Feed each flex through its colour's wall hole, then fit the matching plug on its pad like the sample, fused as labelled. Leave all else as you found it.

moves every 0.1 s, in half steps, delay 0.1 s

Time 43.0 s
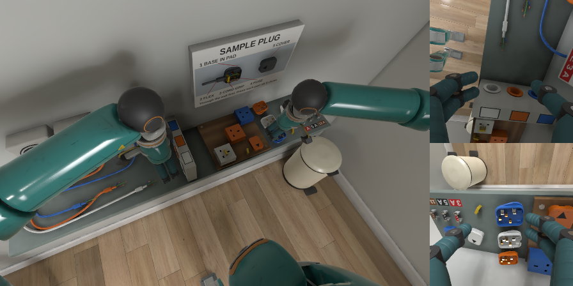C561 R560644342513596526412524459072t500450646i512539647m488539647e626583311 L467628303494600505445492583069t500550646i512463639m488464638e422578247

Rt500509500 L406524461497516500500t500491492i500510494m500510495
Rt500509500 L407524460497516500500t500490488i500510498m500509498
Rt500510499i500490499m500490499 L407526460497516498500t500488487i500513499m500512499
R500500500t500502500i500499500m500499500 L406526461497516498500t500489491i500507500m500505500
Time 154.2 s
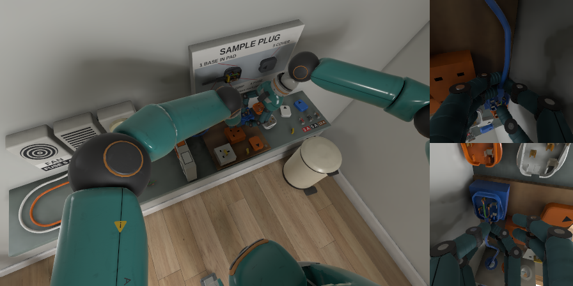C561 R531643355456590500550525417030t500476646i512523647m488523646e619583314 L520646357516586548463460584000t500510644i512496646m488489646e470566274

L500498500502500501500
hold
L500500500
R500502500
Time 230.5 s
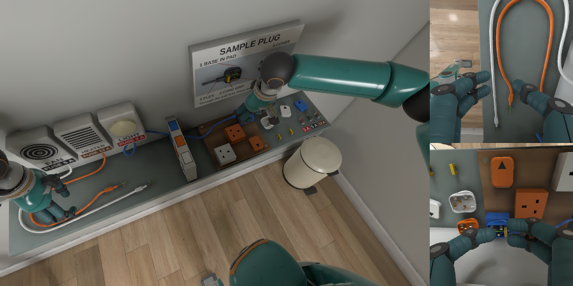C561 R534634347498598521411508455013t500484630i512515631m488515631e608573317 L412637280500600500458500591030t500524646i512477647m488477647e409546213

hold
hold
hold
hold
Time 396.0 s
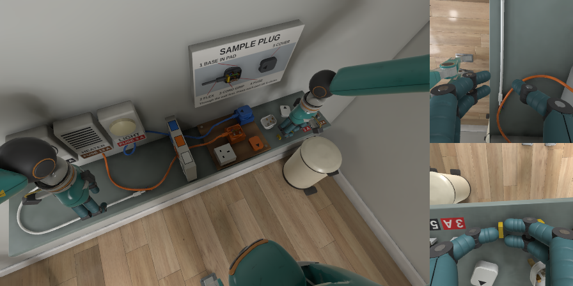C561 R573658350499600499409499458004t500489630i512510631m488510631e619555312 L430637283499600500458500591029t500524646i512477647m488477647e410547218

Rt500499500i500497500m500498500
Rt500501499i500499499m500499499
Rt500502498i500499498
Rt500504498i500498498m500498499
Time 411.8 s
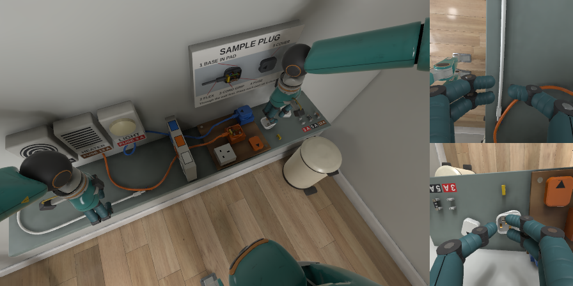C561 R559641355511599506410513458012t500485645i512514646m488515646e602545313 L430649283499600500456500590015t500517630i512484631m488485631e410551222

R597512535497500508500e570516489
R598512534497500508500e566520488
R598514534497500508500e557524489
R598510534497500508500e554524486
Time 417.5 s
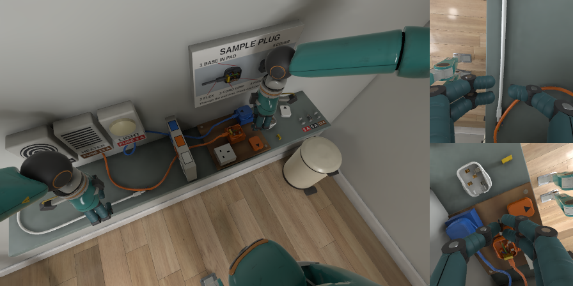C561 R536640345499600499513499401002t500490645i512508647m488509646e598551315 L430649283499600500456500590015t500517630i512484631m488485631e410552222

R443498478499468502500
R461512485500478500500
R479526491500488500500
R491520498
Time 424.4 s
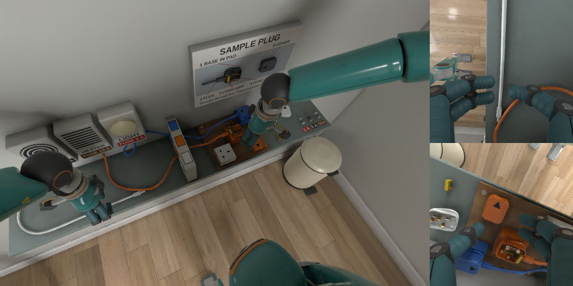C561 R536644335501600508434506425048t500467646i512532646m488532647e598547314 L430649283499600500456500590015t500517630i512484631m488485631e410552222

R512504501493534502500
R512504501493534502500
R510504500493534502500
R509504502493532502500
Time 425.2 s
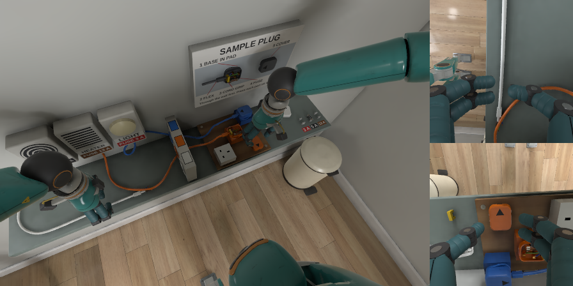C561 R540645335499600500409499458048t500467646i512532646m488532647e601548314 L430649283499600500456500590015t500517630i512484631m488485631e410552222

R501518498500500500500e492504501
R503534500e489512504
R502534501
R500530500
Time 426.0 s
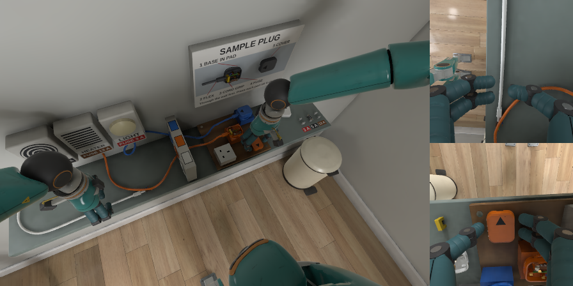C561 R540654335499600500409499458048t500467646i512532646m488532647e599552315 L430649283499600500456500590015t500517630i512484631m488485631e410552222

Rt500504500i500496500m500496500
Rt500505500i500490500m500490500
Rt500502500i500497500m500497500
R500504500t500508498i500497499m500495499
Rt500514496i500493498m500492497
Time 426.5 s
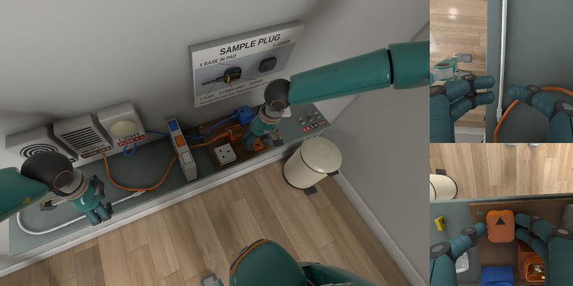C561 R540654335499600500409499458040t500469646i512526646m488527647e599552315 L430649283499600500456500590015t500517630i512484631m488485631e410552222

Rt500518495i500490497m500488497
Ri500490498
R500494500i500489498
R500486500
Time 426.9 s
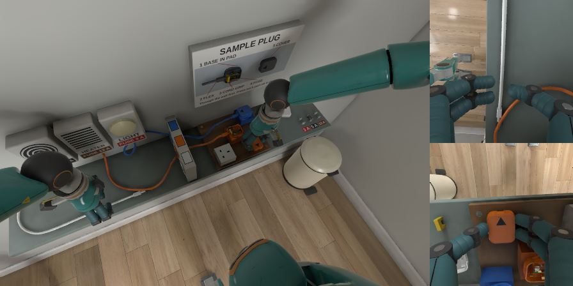C561 R540654335499600500409499458034t500474644i512526646m488526646e599552315 L430649283499600500456500590015t500517630i512484631m488485631e410552222

R500472500m500488497
R500466500i500489497
R500476500
hold
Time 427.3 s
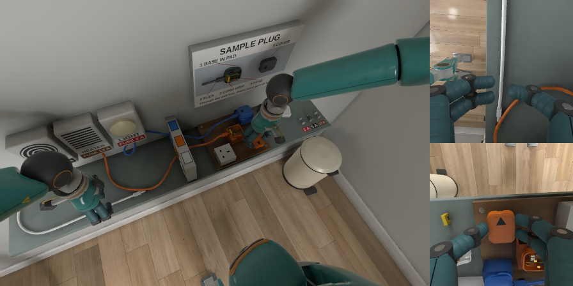C561 R540649335499600500409499458034t500474644i512525646m488526646e600550314 L430649283499600500456500590015t500517630i512484631m488485631e410552222

hold
hold
R498492499500516500500e495488496
R497484495500532500500e494482495
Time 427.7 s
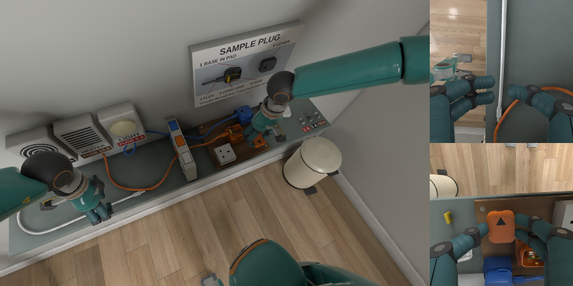C561 R540648335499600500409499459034t500474644i512525646m488525646e600549314 L430649283499600500456500590015t500517630i512484631m488485631e410552222

R494484495500538500500e494484495
R491488498500538500500e494488498
R489488501500536500500e492488497
R489492501499536502500e488492499
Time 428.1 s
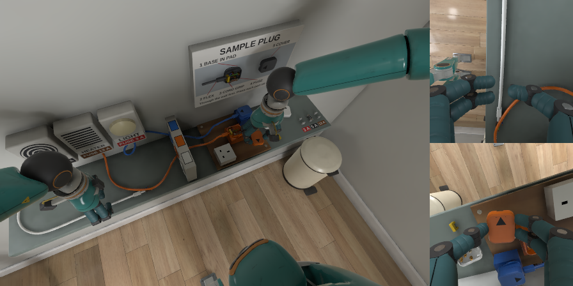C561 R539645334499600500401499486034t500474644i512525646m488525646e599546313 L430649283499600500456500590015t500517630i512484631m488485631e410552222

R486488504500538503500
R486494504500538500500
R483492505500538500500
R483492505500538500500
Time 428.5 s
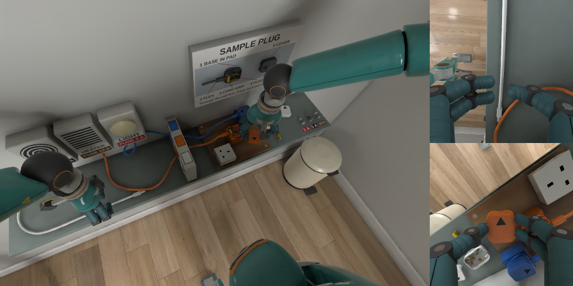C561 R536643335498600500401498514034t500474644i512525646m488525646e597544313 L430649283499600500456500590015t500517630i512484631m488485631e410552222

R482494506500538500500
R484494508500536500500e480492497
R482494506499536502500e478490495
R482494506500538503500
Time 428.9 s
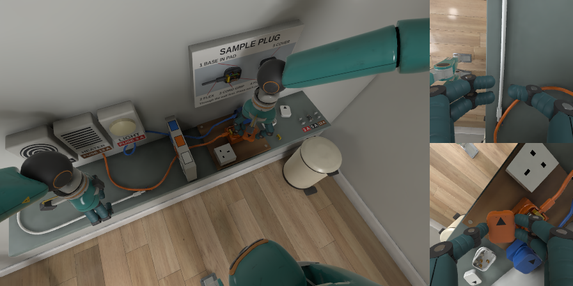C561 R532641337498600501409498541034t500474644i512525646m488525646e593543313 L430649283499600500456500590015t500517630i512484631m488485631e410552222

R482494506502538501500
R482494506500536500500
R484494508500536500500
R484494508500538500500
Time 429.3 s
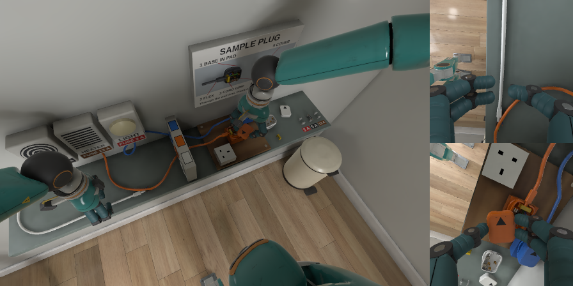C561 R528640338497600501424497565034t500474644i512525646m488525646e588542312 L430649283499600500456500590015t500517630i512484631m488485631e410552222

R482494506500538500500
R482496506500538500500e475494496
R481498508500538500500e474494495
R480502510500536503500e475500496
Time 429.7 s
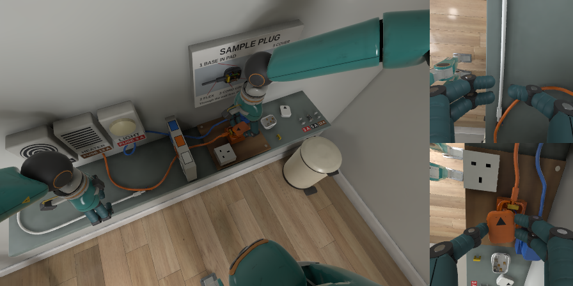C561 R524639340498600502449497586034t500474644i512525646m488525646e582541311 L430649283499600500456500590015t500517630i512484631m488485631e410552222

R484514510502526501500
R491526508500516500500
R495522503500508500500
hold
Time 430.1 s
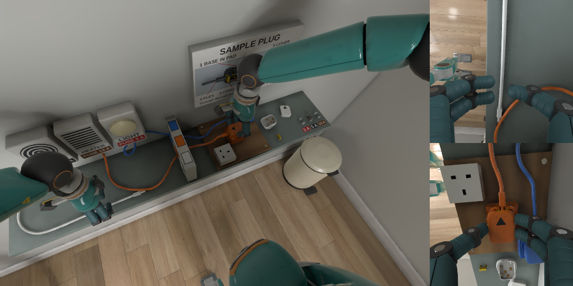C561 R521643342498600502462497592034t500474644i512525646m488525646e579544311 L430649283499600500456500590015t500517630i512484631m488485631e410552222

R498498499500500500500
R500500500
hold
hold
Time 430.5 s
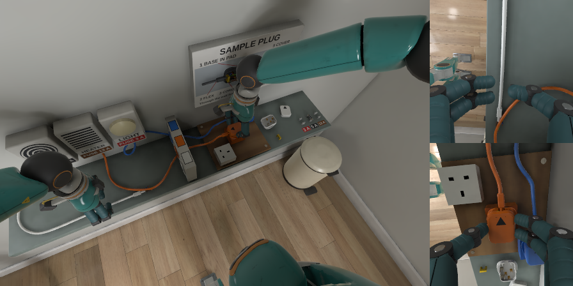C561 R521642342498600502462497592034t500474644i512525646m488525646e578544311 L430649283499600500456500590015t500517630i512484631m488485631e410552222

R500506503
R502510504
R500514503497498500500
R499512502
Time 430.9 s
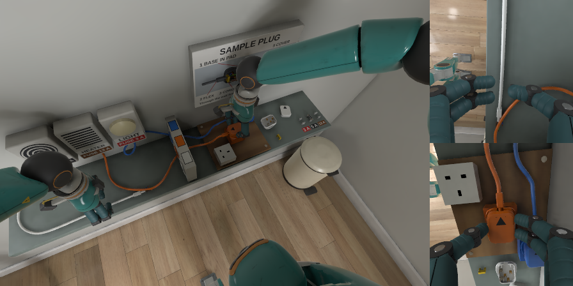C561 R521644342498600502461498592034t500474644i512525646m488525646e578545312 L430649283499600500456500590015t500517630i512484631m488485631e410552222

R500508500500500500500
hold
hold
Rt500510498i500492498m500492498
Rt500503499i500497499m500497499
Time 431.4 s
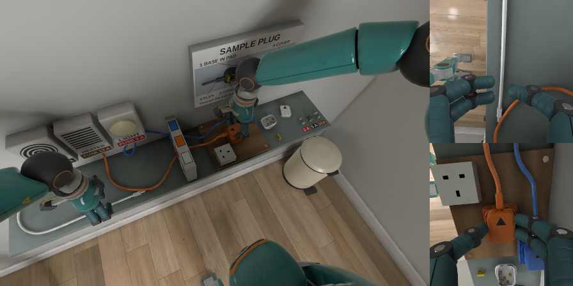C561 R521645342497600502461497592034t500474645i512525646m488525646e578546312 L430649283499600500456500590015t500517630i512484631m488485631e410552222

Rt500499500i500501500m500501500
Rt500498500i500502500m500502500
Rt500498500i500503500m500503500
Ri500502500m500502500
R500498500
R500486500t500499500i500501500m500501500
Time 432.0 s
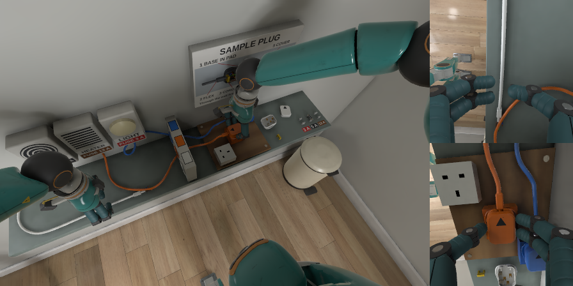C561 R521645342498600502461498592040t500471645i512528646m488528646e578546312 L430649283499600500456500590015t500517630i512484631m488485631e410552222

R499476502502500501500t500499501
R496476505510498503500t500503500i500497500m500497500
R494482511518496506500t500500501i500499501m500499501
R495486516524496509500t500505499i500496500m500496500e515480494
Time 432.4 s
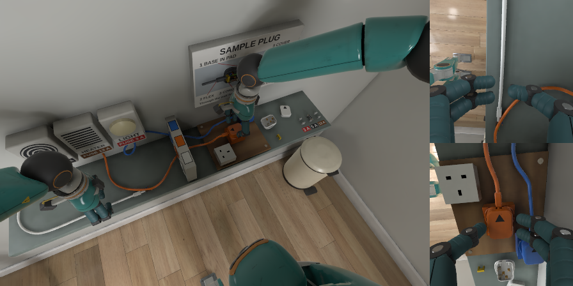C561 R521642343497600505461494592041t500471645i512528646m488529646e579543311 L430649283499600500456500590015t500517630i512484631m488485631e410552222

R495492516524496509500t500499500i500501500m500501500e517488498
R495496509516496505500i500501500m500501500e510494500
R498500503506498502500e503498500
hold
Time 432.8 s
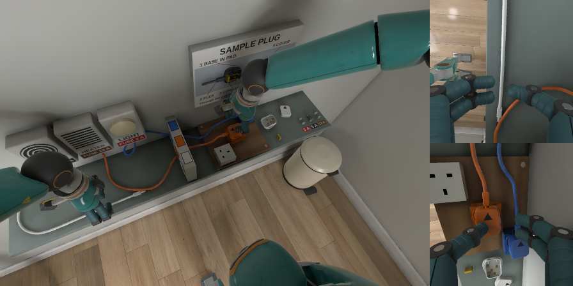C561 R520639346491598520458478588038t500472645i512527646m488527646e582540311 L430649283499600500456500590015t500517630i512484631m488485631e410552222

hold
R498504506
R494506513
R496510512
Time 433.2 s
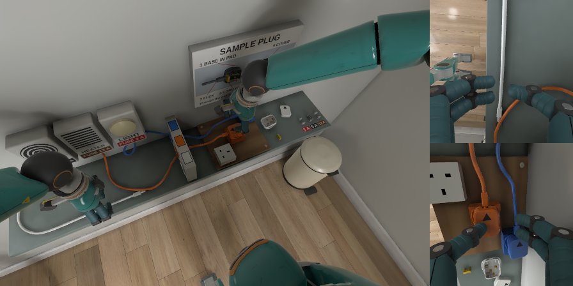C561 R519639346490598520458478588039t500471645i512528647m488528646e582540311 L430649283499600500456500590015t500517630i512484631m488485631e410552222

R495512509
R497520508
R497526508t500500501
R498534506i500502500m500502500
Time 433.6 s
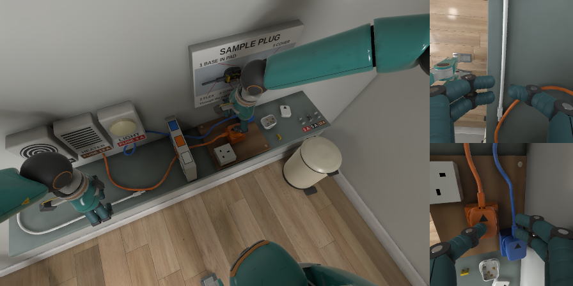C561 R519640347490598520458478588039t500471644i512527646m488527646e581542311 L431649282499600500456500590015t500517630i512484631m488485631e410552222

R498540506i500501500
Rt500500502
R497538508t500499503
Rt500498504m500499500
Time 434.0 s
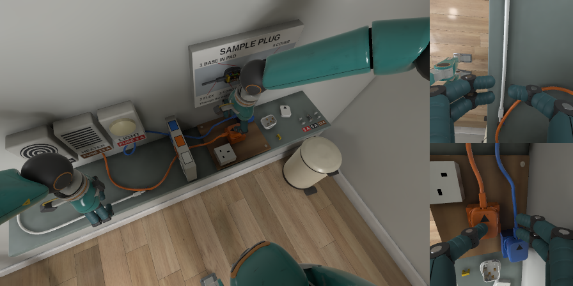C561 R519641347491598518458480589039t500473643i512528647m488528646e581544312 L431649282499600500456500590015t500517630i512484631m488485631e411552223

Rt500497504
R495534509t500496505
R498520506
R500502500t500495505
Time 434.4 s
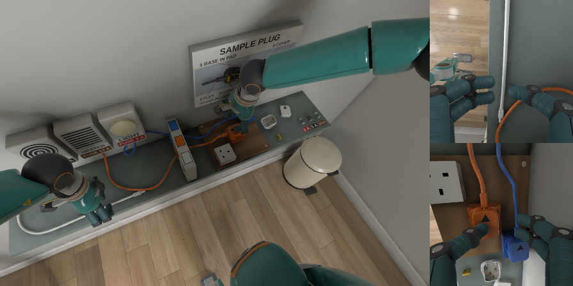C561 R519641347492598517458481589037t500474644i512528647m488528646e581544312 L431649282499600500456500590015t500517630i512484631m488485631e410552223

R502488497t500494504
R507476491503500502500t500490503i500503500m500503500e510470487
R518478486501486498500t500485500i500508500m500508500
R528490487499472494500t500493498
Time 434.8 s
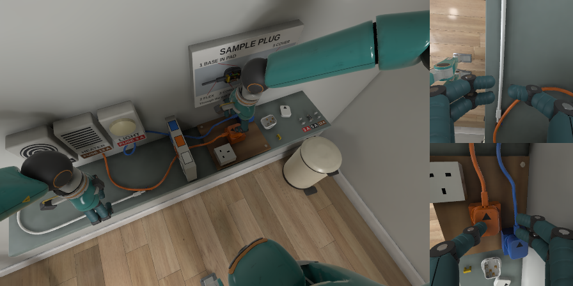C561 R520639346491598518458480588042t500469648i512529647m488528646e583540311 L430649283499600500456500590015t500517630i512484631m488485631e410552222

R533504490498468493500t500498497
R532506498496466492500
R533506500496466492500
R529506502496466492500
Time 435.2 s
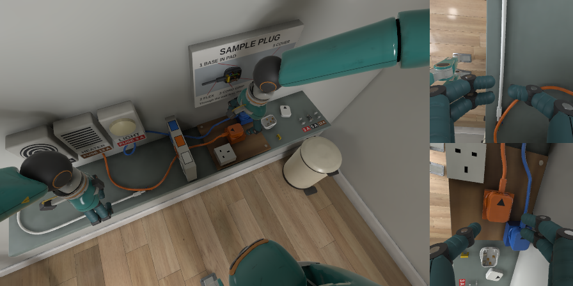C561 R527637344492598515438483577056t500463646i512536646m488535646e589539311 L430649283499600500456500590015t500517630i512484631m488485631e410551222

R526506505497466490500
R527506508496466489500
R525506510495466491500e512510504
R525506510496466492500
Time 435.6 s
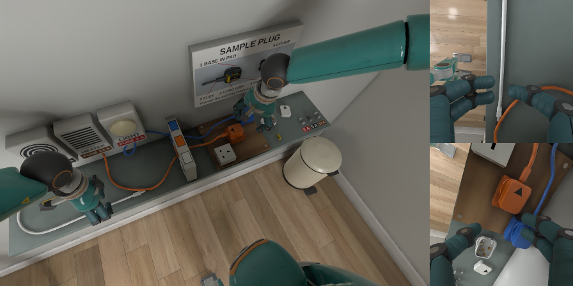C561 R533638345495599511419490558056t500463646i512536646m488535646e594542312 L430649283499600500456500590015t500517630i512484631m488485631e410551222

R525508510497466490500
R524506511497466490500
R523508513496468492500
R522508515496466492500
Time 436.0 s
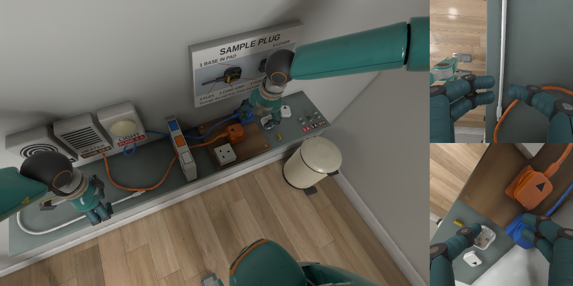C561 R538639347499600508407496536056t500463646i512536646m488535646e597544313 L430649283499600500456500590015t500517630i512484631m488485631e410552222

R523508513496466492500
R523506513497466490500
R522508515497466490500e498506503
R519508515496466492500
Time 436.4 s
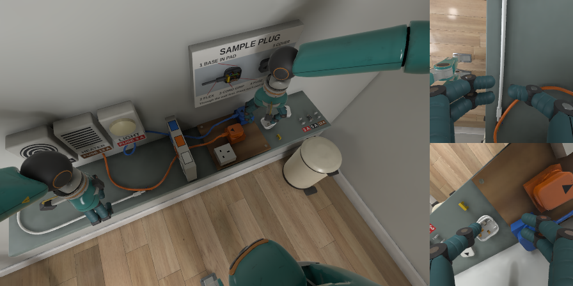C561 R543640350504600506401503511056t500463646i512536646m488535646e599547314 L430649283499600500456500590015t500517630i512484631m488485631e410552222

R520508513495466491500
R522506515497466490500
R522508515497466490500
R522508515496466492500
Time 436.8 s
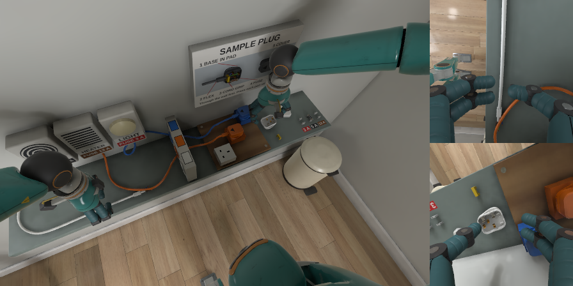C561 R548642354510599506402511482056t500463646i512536646m488535646e599550315 L430649283499600500456500590015t500517630i512484631m488485631e410552222

R520508516496466492500
R519508515497470490500
R513506510498480493500
Re496496499
